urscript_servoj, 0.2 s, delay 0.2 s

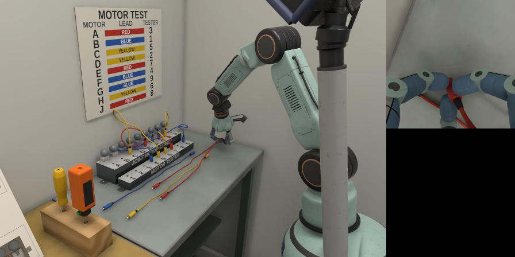R joints 24 18 107 -22 39 -97, 408 -273 39, -1 -34 -94, 1 94 -34, 8, tips 0 -11 142, 11 4 132, -13 5 132. Torso joints 136. Base. Camera -106 853 587, 48 -79 -37, -85 -53 3
servoj([0.4208, 0.3093, 1.8596, -0.3833, 0.6858, -1.6857])
rq_move(240)
set_thumb([0.000, -0.011, 0.142])
set_index([0.011, 0.004, 0.132])
set_middle([-0.013, 0.005, 0.132])
set_torso([0.136])
set_base([0.000, 0.000, 0.0000])

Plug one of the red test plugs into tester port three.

servoj([0.4056, 0.2863, 1.8271, -0.3224, 0.7627, -1.6697])
rq_move(255)
set_thumb([0.000, -0.009, 0.140])
set_index([-0.002, 0.000, 0.123])
set_middle([0.000, 0.000, 0.123])
